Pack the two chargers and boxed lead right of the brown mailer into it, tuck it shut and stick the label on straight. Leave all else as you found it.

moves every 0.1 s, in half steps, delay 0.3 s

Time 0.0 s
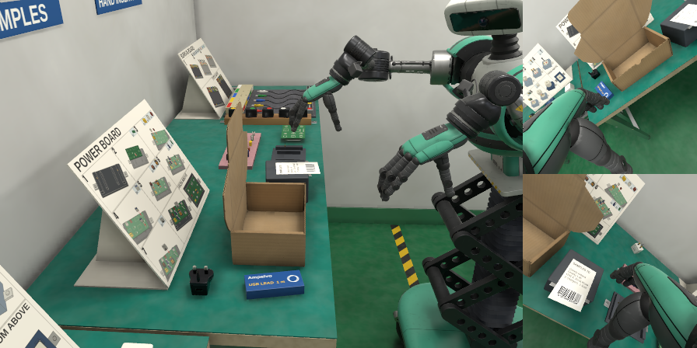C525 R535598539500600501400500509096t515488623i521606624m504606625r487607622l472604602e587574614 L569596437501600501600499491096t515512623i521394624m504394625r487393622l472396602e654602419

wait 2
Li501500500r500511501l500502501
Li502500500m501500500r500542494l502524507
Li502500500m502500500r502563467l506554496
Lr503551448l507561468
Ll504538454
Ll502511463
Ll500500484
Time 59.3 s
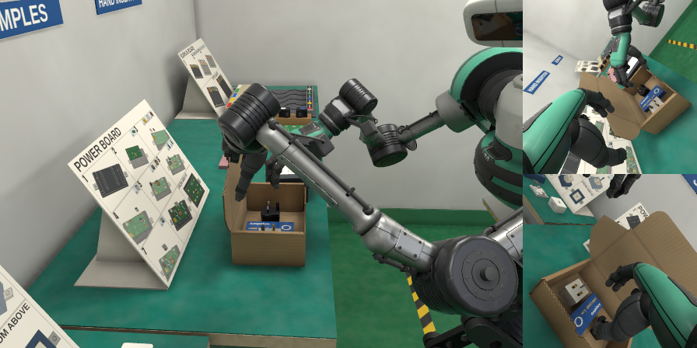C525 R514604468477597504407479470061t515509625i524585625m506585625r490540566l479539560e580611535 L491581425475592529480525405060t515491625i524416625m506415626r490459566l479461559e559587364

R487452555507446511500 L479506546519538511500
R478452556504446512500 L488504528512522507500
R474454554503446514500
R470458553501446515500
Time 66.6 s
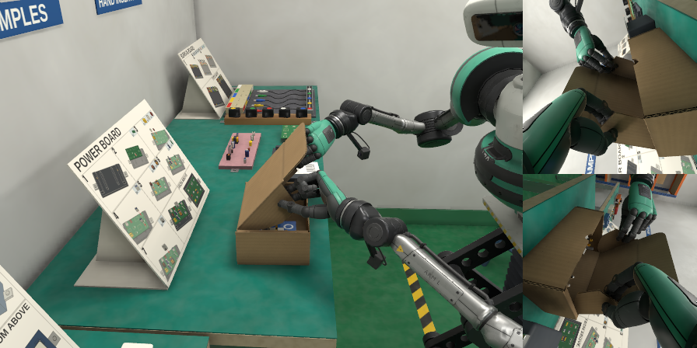C525 R512605498411546503489486402000t514541623i523554624m506554624r490543556l478542551e623611565 L509606451405518525481532407000t514459622i524446624m506445624r490457556l478459551e601618350

hold
Rt503511496m500496499
Rt501504498i500498499m500499499
Rt500499500i500501500m500501500
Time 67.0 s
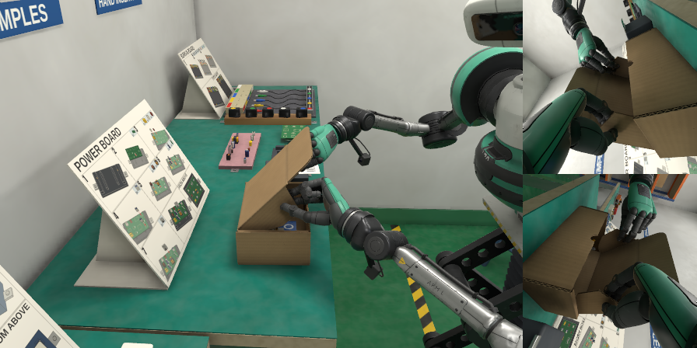C525 R513607498409540503491487401000t514541623i523554624m506555624r490543556l478542551e625611565 L510608451404510527477532408000t514459622i523446624m506444624r490457556l478459551e603619350

Rt500499500i500502500
Rt500499500i500503500m500502500
Rt500499500i500503500m500503500
Rt501498500
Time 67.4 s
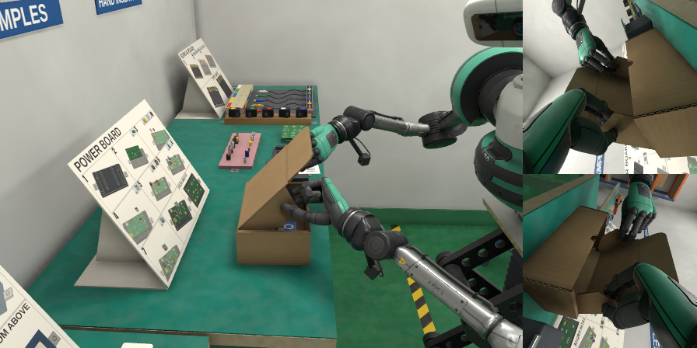C525 R513607498408540503491487401000t514540623i523554624m506555624r490543556l478542551e625611565 L510608451404510527477532408000t514459622i523446624m506444624r490457556l478459551e603619350

hold
Rt501500499
hold
R500500500501498498500t501502499
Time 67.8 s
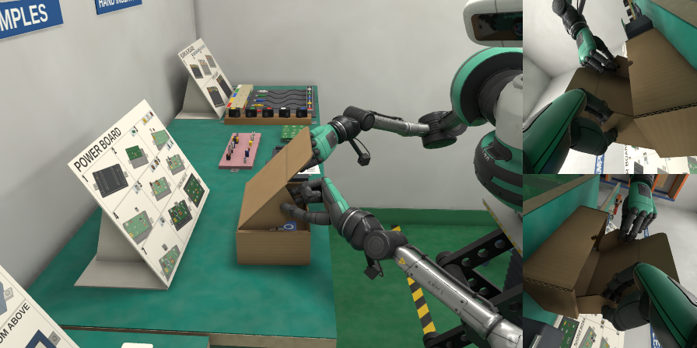C525 R513607498409540504490487401006t513536623i523558624m506558624r490543556l478542551e625611565 L510608451404510527477532408000t514459622i523446624m506444624r490457556l478459551e603619350

R511498506497490490500t501503499
R523494513494480481500
R531490515494476475500t502504499
R533486514495476473500t501502500 Lt506486494m499507497
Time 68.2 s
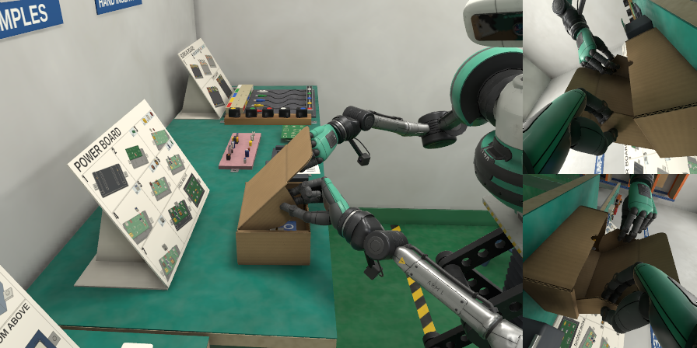C525 R513607498409540503491487401009t513534623i523558624m506558624r490543556l478542551e625611565 L510608451404510527477532408000t514459622i523446624m506444624r490457556l478459551e603619350

R535482510498478470500t500498502i500502501m500502501r500500503l500499501 Lt506488496i499505498m499505498
R537478505499482468500t500496502i500503501r500499504l501498505 Lt506487495i499506498m499506498
R544466497502488465500t500496501m500503501r500496505l500498504 Lt506486494i499507497m500507497
R547456487507492464500t500497501r500498505l501499506 Lt506485494i498508497m500508496
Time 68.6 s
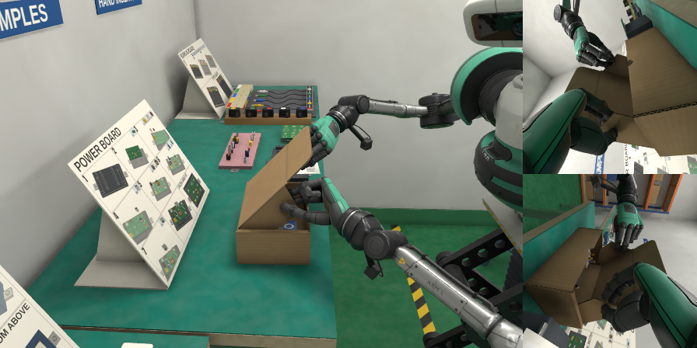C525 R519606500417555488504484401005t515538622i523558624m506558624r490543556l478542551e625599573 L510608451404510527477532408000t514459622i523446624m506444624r490457556l478459551e603619350

R539448476511498464500t500498500i501501500r500501504l500499504
R527446467511502464500r500501503l501499504
R513448453512510466500r500500502l500500502
R504452442512516468500
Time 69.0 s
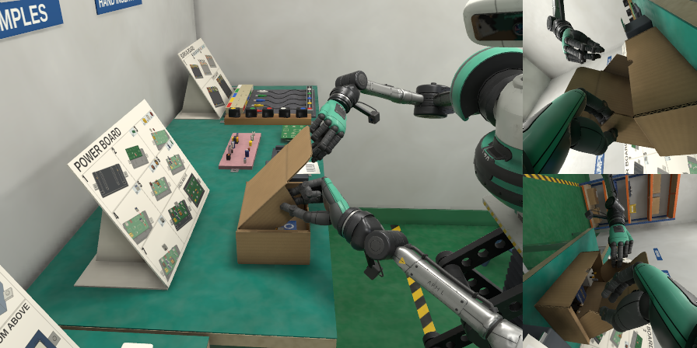C525 R529600499435574482510484402012t515533624i523561625m506561625r490540562l478540556e621592576 L510608451404510527477532408000t515459622i523446624m506444625r490457556l478459551e603619350

R496456435512516468500r500499501
R489460430510512465500
R480466427506508466500r500500501
R473472427503504467500
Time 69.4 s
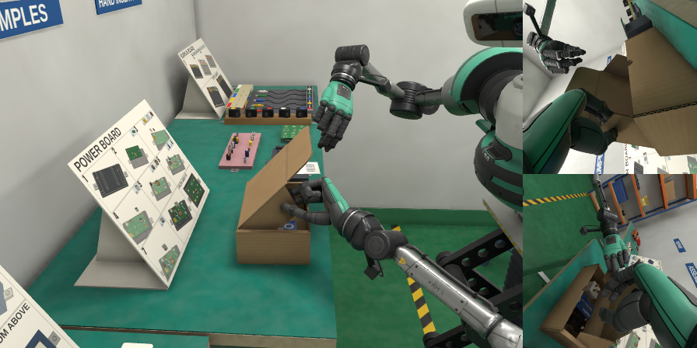C525 R534590490456589492501492400014t515532624i524561625m506562625r490541565l478539559e601590570 L510608451404510527477532408000t514459622i522446624m506444624r490457556l478459551e603619350

R475482440503502475500
R480490456502502484500
R489494479501502492500
R496498494499500497500
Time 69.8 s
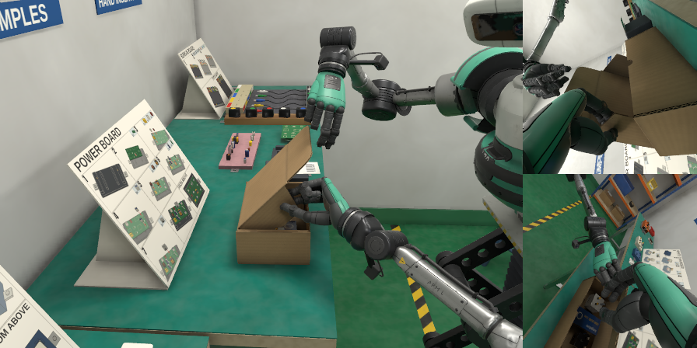C525 R531583475480598500494499400014t515532624i524561625m506562625r490540566l478539559e577585554 L510608451404510527477532408000t514459622i522446624m506444624r490457556l478459551e603619350

hold
hold
hold
hold
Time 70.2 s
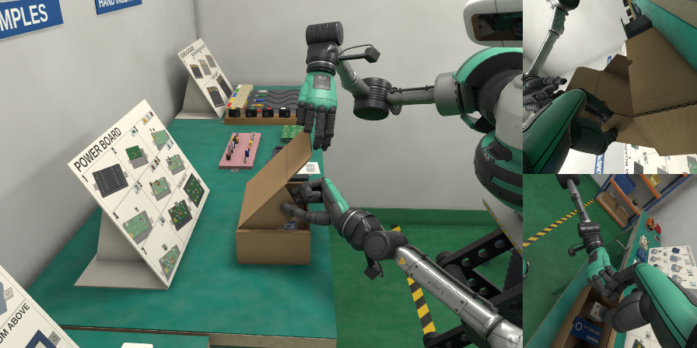C525 R528582469488599501493501400014t515532624i524561625m506562625r490540566l478539560e572582547 L510608450404510527477532408000t514459622i522446624m506444624r490457556l478459551e603619350

R499514504
R497528508
R497536508499498502500
R500536506501498504500
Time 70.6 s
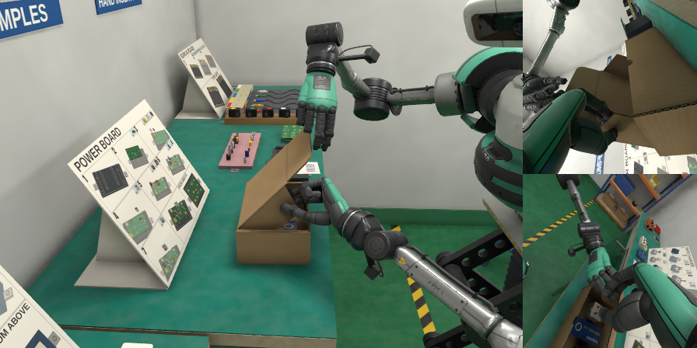C525 R528582469488599501493500400014t515532624i524561625m506562625r490540566l478539560e572582547 L510608451404510527477532408000t514459622i522446624m506444624r490457556l478459551e603619350

R505534504502498507500
R508534501501500509500
R513536500500500511500
R515536501500500511500 Lt506487495i499505498
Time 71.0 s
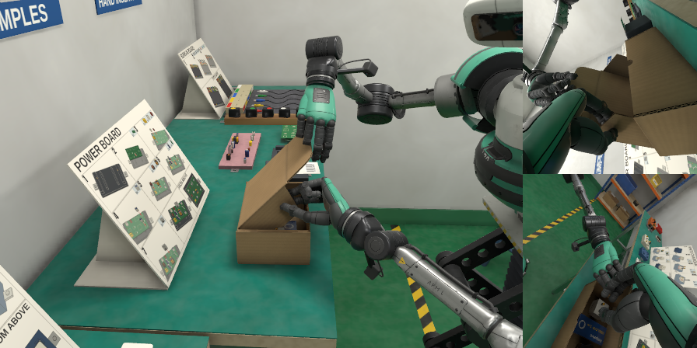C525 R528590470486599501494500400014t515532624i524561625m506562625r490540566l478539560e575586550 L510608451404510527477532408000t514459622i522446624m506444624r490457556l478459551e603619350

R513536500500500511500 Lt506489496i500504499m499506497
R510538502501500509500 Lt505487495i500505498m499507496
R506540500501500509500 Lt503485494i499506498m499508496
R504540501502500507500 Lt501487495i499505498m500507497
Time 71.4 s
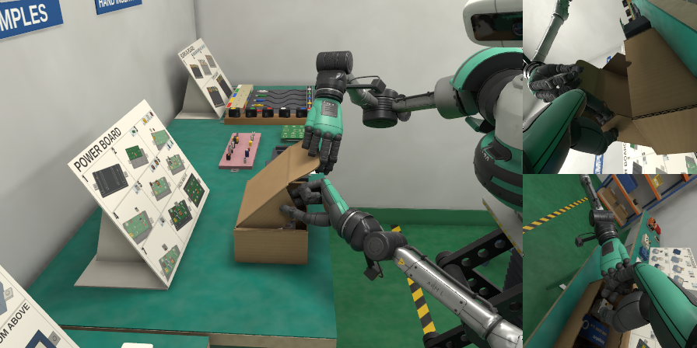C525 R530597470478597501494500400014t515532624i524561625m507562625r490540566l478539560e579590553 L510608451404510527478531408000t516459623i522446624m507444624r490457556l478459551e603619350

R502528501502500505500 Lt500496498i499502499m500502499
R499516502502502501500 Lt500501500i500499500m500499500
Lt500501500i500498500m500499500
Rr500500501 Lt500501500i500497501m500498500
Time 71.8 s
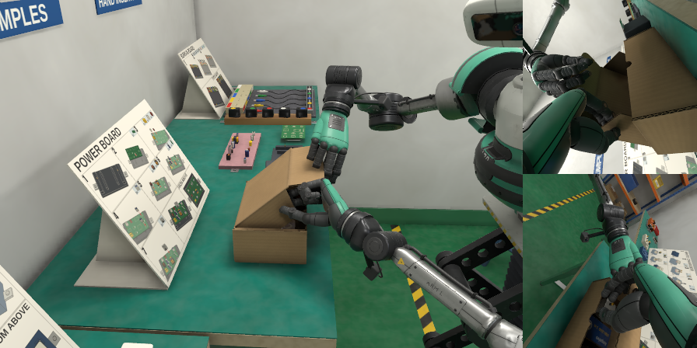C525 R532603470470595501495499400014t515532624i524561625m507562625r490540566l478539559e584594556 L510608451404510527477531408000t519460623i523446624m507444625r490457556l478459551e603619350

R497508501 Lt500501499i500497500m500497499
Rm499500501 Lt500501499i500497500m500497500
Rr499500501
hold
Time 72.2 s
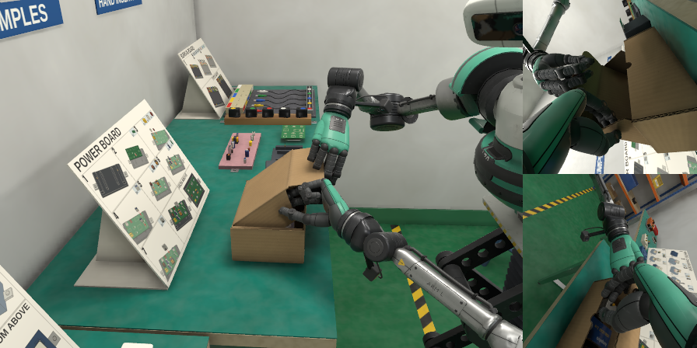C525 R532604470469595501494499400014t515532624i524561625m507562625r490540566l478539559e585595557 L510608451404509527477531408005t519463624i523445625m507443625r490457555l478459551e603619350

R504504501
R508502501 L504496499499500497500t501497499
R506502500m499499499 L521496495496500494500
L536496490493498489500t501497499
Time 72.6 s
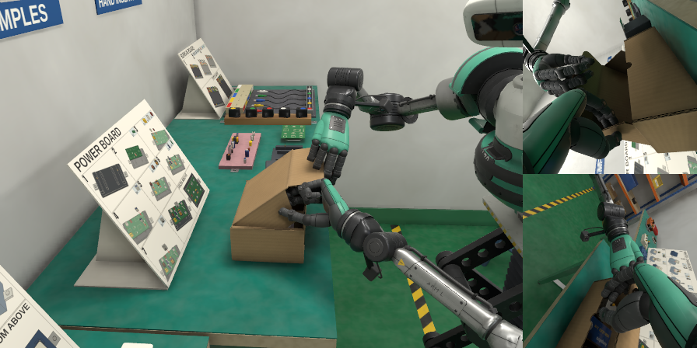C525 R532604470469595501494499400015t515532624i524561625m506563626r490540566l478539559e585595557 L510608451404509527477531408011t518466623i523442625m507440625r490457555l478459551e603619350

Rm499499499 L543494481489500483500r500500501
L540494478486502480500t500498500
Rm499499500 L523494472484506475500t500500501
Rr500500499 L507494469482508472500t498505501i500495500m500496500r500500502l500501501
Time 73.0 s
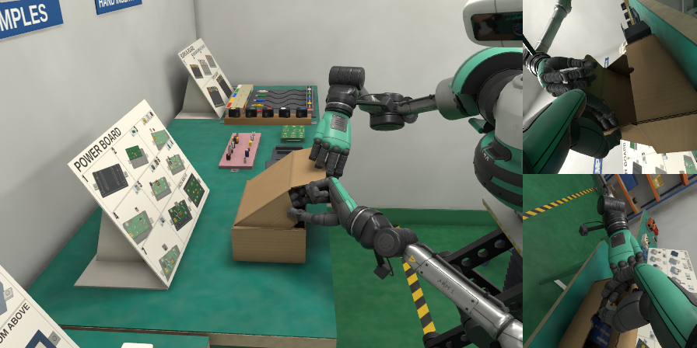C525 R533603470470595501494499400014t515532624i524561625m506562625r490540567l478539560e585594557 L515608449404514526479529407008t519464622i523442625m507440625r490457555l478459551e605618348

L496490464481510470500t497513501i501489500m500490500r500503503l500501503
Rm500499500 L490486462482512468500t497518501i501483500m500485500r500502506l501503504e462374457
L485482459484510469500t498520501i501481501m500482501r500501504l501501505
L485480460484510469500t499520501i500481501m500482501r500500503
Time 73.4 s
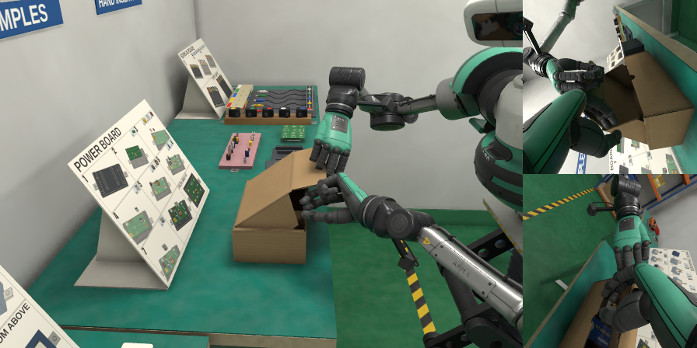C525 R533604470470595501495500400014t515532624i524561625m506562625r490540566l478539560e585594557 L520607443410534528478522405012t518466623i523439625m507438625r490458557l478459552e602603337

L480478467482508468500t499519500i500482500m500480500r500500502l500500502
L471474475483502466500t499519500i500483500m500482500r500500502l500500502
L452470479484496467500t500515499m500485499r500500502
L437470481484490469500t500510500r500500502l500500502
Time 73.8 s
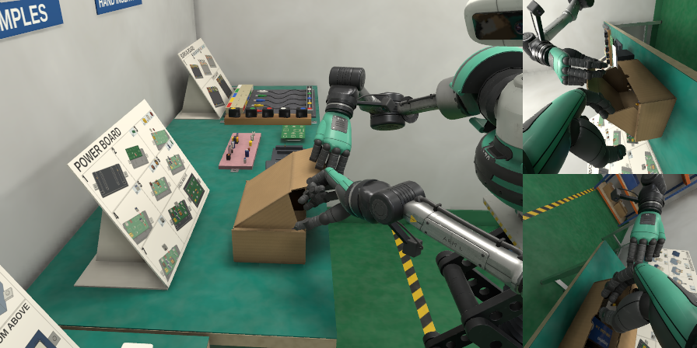C525 R533604470470595502494500400014t515532624i524561625m506561625r490540566l478539559e585594557 L517604435423557529474514404059t516490625i524416626m507416626r490460562l479461557e597581330

L430476487484484469500i500496500r500500502
L427482495483480470500m500499500
Rm500500499 L428490512482478474500
L430498528481478476500
